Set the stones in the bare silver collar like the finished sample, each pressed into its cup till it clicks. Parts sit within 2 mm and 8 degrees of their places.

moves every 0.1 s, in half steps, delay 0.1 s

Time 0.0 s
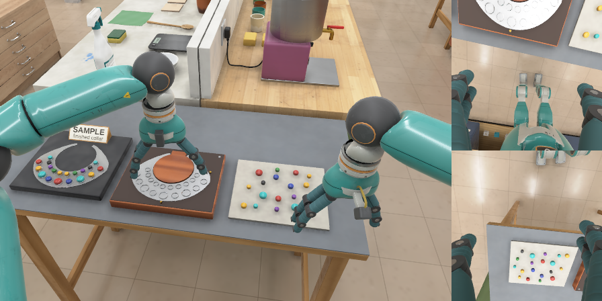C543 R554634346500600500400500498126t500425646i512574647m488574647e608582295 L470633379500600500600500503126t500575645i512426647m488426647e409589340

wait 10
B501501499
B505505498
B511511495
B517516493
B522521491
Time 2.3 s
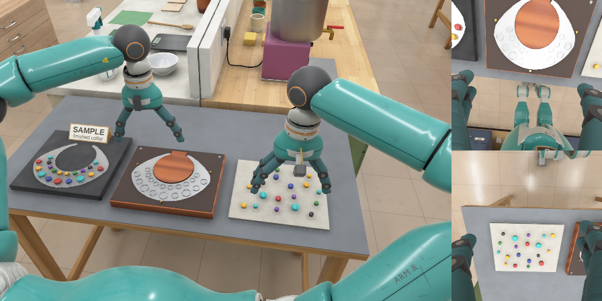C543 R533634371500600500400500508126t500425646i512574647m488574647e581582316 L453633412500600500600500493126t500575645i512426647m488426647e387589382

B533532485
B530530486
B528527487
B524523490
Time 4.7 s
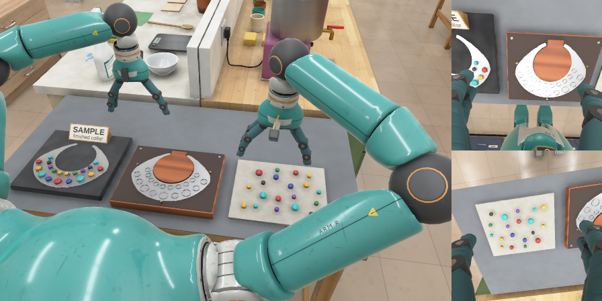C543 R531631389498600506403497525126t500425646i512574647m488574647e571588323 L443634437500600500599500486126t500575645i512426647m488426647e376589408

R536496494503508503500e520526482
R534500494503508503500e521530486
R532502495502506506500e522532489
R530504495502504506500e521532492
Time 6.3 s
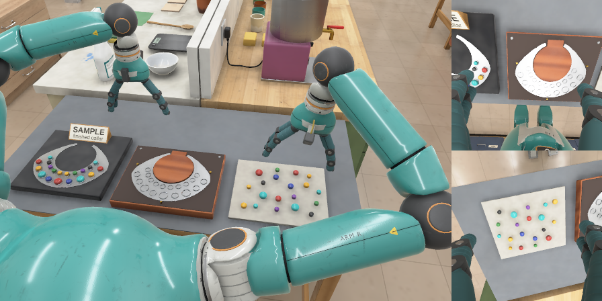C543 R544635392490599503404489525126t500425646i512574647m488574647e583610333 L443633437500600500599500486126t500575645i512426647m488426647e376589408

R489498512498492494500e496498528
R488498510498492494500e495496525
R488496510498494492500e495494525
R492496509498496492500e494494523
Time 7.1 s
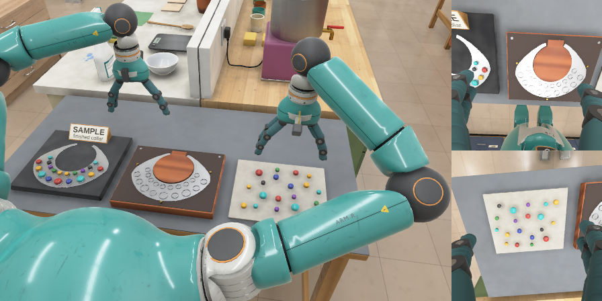C543 R540634396499600500401499516126t500425646i512574647m488574647e581608342 L443633437500600500599500486126t500575645i512426647m488426647e376589408

R499498502499498498500
hold
hold
Rt500502500i500498500m500498500 L484500503
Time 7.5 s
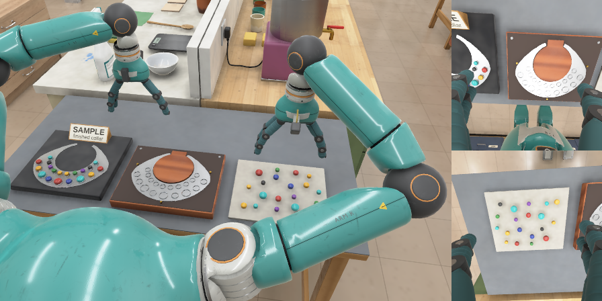C543 R540634396500600500401500515126t500425646i512574647m488574647e580608343 L443633437500600500599500486126t500575645i512426647m488426647e376589408

Rt500511500i500489500m500489500 L464500504
Rt500512500i500488500m500488500 L436500509
Rt500511500i500489500m500489500 L412500513
Rt500504500i500501500m500501500 L392500515
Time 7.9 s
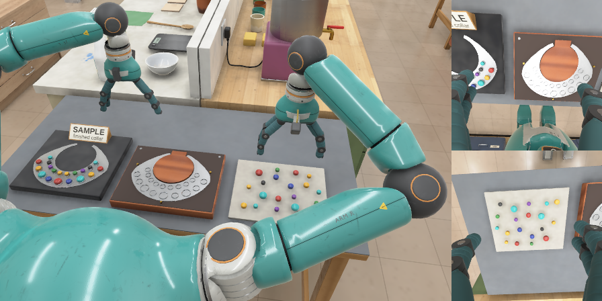C543 R540634396500600500401500515110t500436646i512563647m488563647e580608343 L432633439500600500599500486126t500575645i512426647m488426647e365591406

Rt500506502i500495501m500495501 L380500517e415514467
Rt500497500i500498500m500498500 L376500518e417512460
Rt500500499i500497499m500497499 L382500516
Rt500501498i500498499m500498499 L390500516
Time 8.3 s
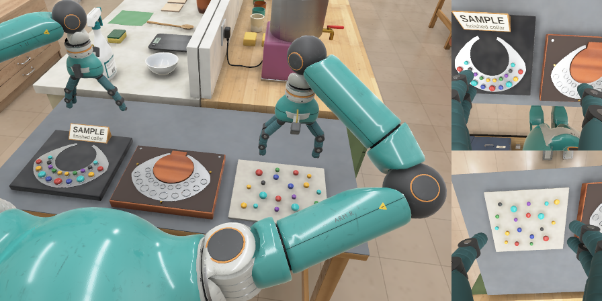C543 R539634396500600500401500515103t500439647i512559648m488559648e580608343 L406633442500600500599500486126t500575645i512426647m488426647e346594398

Rt500509501i500495501m500495501 L406500513
Rt500524500i500482501m500482501 L436498510
Rt500503500i500497500m500497500 L462500505
R500500500t500510500i500492500m500492500 L482500503
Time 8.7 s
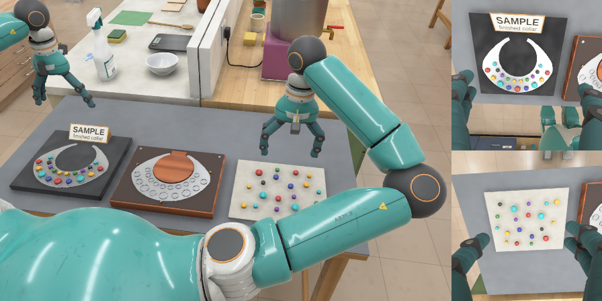C543 R539634396500600500401500515081t500452647i512550648m488550648e580608343 L388633445500600500599499486126t500575645i512426647m488426647e339597393

Rt500487499i500510499m500510499 L494500502
hold
hold
hold
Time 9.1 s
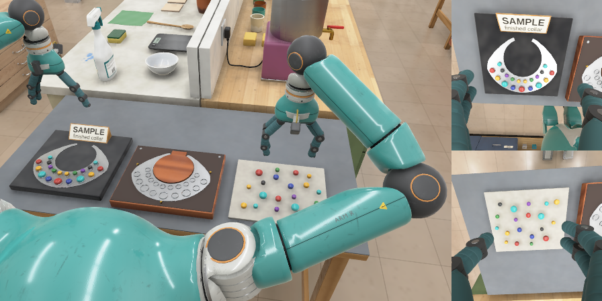C543 R539634396500600500401500515095t500443646i512556647m488556647e580608343 L387633445500600500599500486126t500575645i512426647m488426647e338598393

hold
R497506503t500510500i500497500m500497500
R493516506t500515498i500489500m500489500
R489528512500502500500t500512500
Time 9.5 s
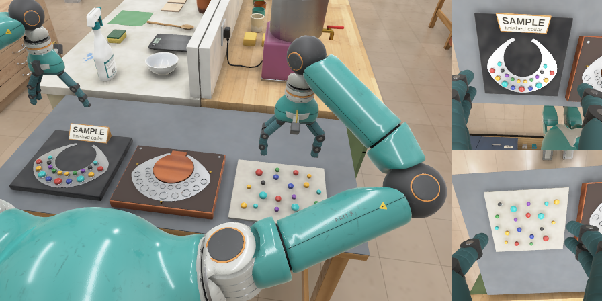C543 R539635397500600500401500515094t500445646i512557647m488557647e580609344 L387633445500600500599500486126t500575645i512426647m488426647e338598393

R484540517i500489499m500489499
R481548520500502500500t500502500i500489493m500489493e499506511
R479552521t500502498i500488489m500488489
R477552521t500505495i500487485m500487485
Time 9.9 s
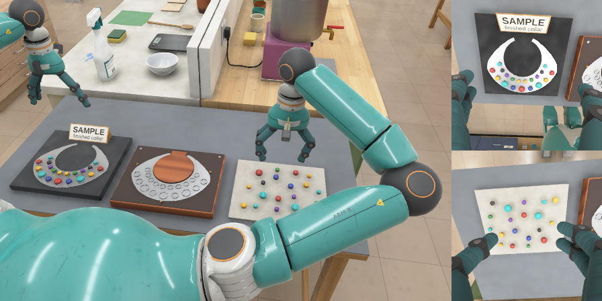C543 R535644401500600500401500516069t500455645i512541644m488541644e580610347 L387633445500600500599500486126t500575645i512426647m488426647e338598393

R478554523501502502500t500507491i500489489m500489489
R480554523t500510488i500490494m500490494
R480554523500502500500t500511488i500490498m500490498
R480552523t500508492i500487499m500487499
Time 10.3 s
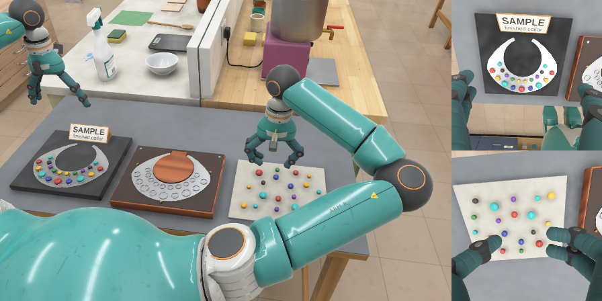C543 R530656405500600500401500517046t500464635i512528631m488528631e579614352 L387633445500600500599500486126t500575645i512426647m488426647e339598393

R477554521t500506497i500495500m500495500
R477554521502502499500t500505499i500495500m500495500
R480554523t500505500i500497500m500497500
R480554523500502500500t500505500e490518528
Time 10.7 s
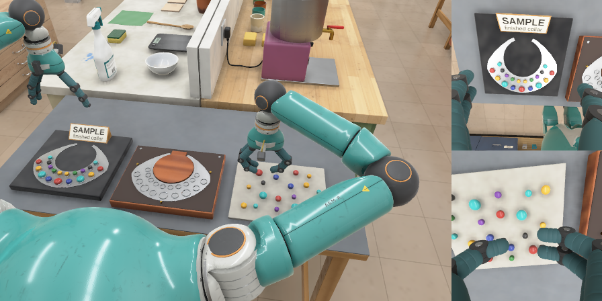C543 R526668410500600500402500519029t500473629i512519631m488519631e577619359 L387633445500600500599500486126t500575645i512426647m488426647e339598393

R478552523t500507500e490518528
R479546521e491518526
R484540517500502500500t500505500
R489530512t500499500
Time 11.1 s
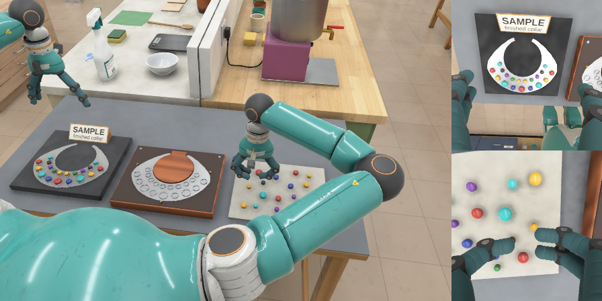C543 R521679415500600500402500519020t500479629i512517630m488517630e575623365 L387633445500600500599500486126t500575645i512426647m488426647e338597393

R493518506t500501499i500498499m500498499
R497508503t500502500i500499500m500499500
Rt500503499i500498499m500498499
Rt500506498i500496499m500496499
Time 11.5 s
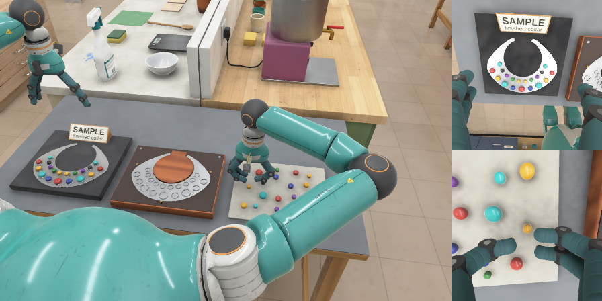C543 R520683416500600500402500520017t500481629i512516630m488516630e574624366 L387633445500600500599500486126t500575645i512426647m488426647e338597393

Rt500501501i500501501m500501501
Rt500500501
hold
Ri500501500m500501500
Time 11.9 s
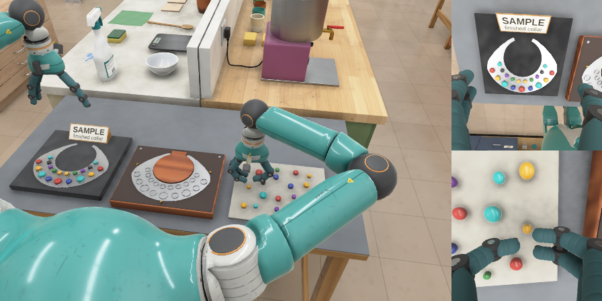C543 R520682416500600500402500520016t500483629i512516631m488516631e574624366 L387633445500600500599500486126t500575645i512426647m488426647e338597393

hold
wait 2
R500510500
R498520501
R498524501
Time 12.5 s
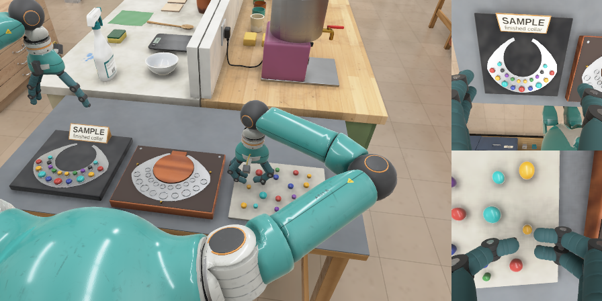C543 R520685416500600500402500520016t500483630i512516630m488516630e574625366 L387633445500600500599500486126t500575645i512426647m488426647e338597393

R500522500
R500522500
R500518500
R500510500
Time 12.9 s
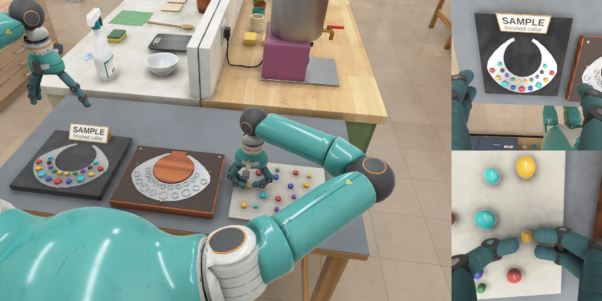C543 R520689416500600500402500520016t500483630i512516630m488516630e574627366 L387633445500600500599500486126t500575645i512426647m488426647e338597393

hold
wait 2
R500502500
hold
R500502500
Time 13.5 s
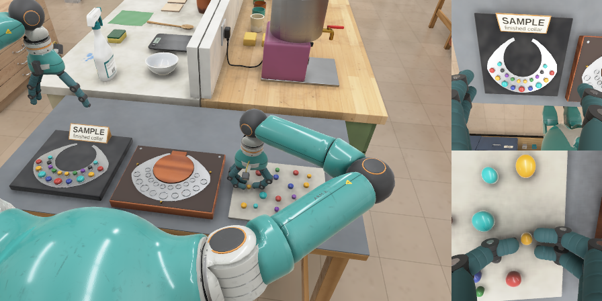C543 R520690416500600500402500520016t500483629i512516630m488516630e575628366 L387633445500600500599500486126t500575645i512426647m488426647e338597393

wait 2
Rt500505500i500495500m500495500
hold
R500500500t500505500
Rt500504500i500495500m500495500
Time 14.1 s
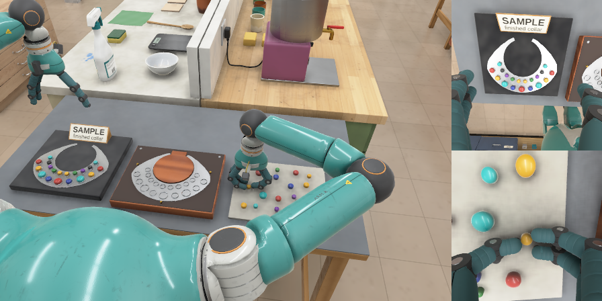C543 R520690416500600500402500520008t500487629i512512631m488512630e574628366 L387633445500600500599500486126t500575645i512426647m488426647e338597393

Rt500498500i500501500m500495500
Ri500501500m500495500
Ri500501500m500495500
Rt500502499i500498499m500500499
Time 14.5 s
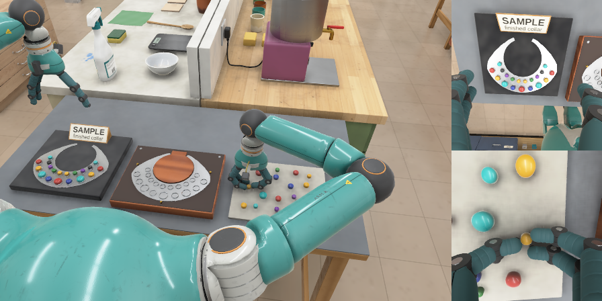C543 R520690416500600500402500520007t500485629i512512631m488507630e574628366 L387633445500600500599500486126t500575645i512426647m488426647e338597393

R500492500
R500480500m500502500
R494472500
R479470498
